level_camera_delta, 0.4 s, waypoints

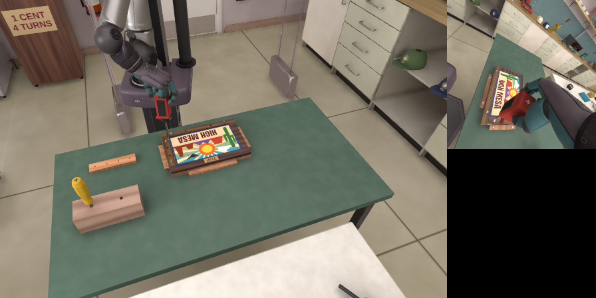R -200 603 798, 0 100 0, 100 0 -5, 35, tips 15 21 124, 23 71 125, 7 71 126, -10 43 56, -22 42 51. Base. Camera 1675, 0 73 69, 100 0 0

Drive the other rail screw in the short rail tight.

R490504496500500500485t505544482i498478493m499480492r500500500l500500500 B500500500
